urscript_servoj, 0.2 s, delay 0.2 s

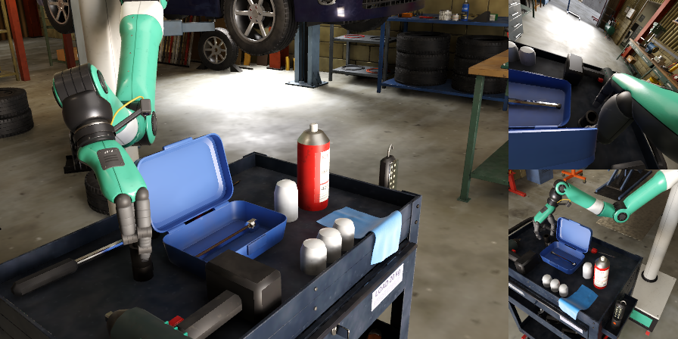R joints 49 41 81 18 -88 -18, 628 -500 1059, 5 7 -100, 91 -42 1, 30, tips 21 23 153, 22 93 154, 9 54 92. Camera 1258 -939 1476, -60 70 -37, 77 64 -3
servoj([0.8590, 0.7176, 1.4111, 0.3133, -1.5348, -0.3108])
rq_move(191)
set_thumb([0.021, 0.023, 0.153])
set_index([0.022, 0.093, 0.154])
set_middle([0.009, 0.054, 0.092])

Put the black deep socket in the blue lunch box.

servoj([0.8573, 0.7004, 1.4028, 0.3124, -1.5081, -0.3182])
rq_move(204)
set_thumb([0.021, 0.029, 0.152])
set_index([0.022, 0.086, 0.154])
set_middle([0.008, 0.055, 0.093])
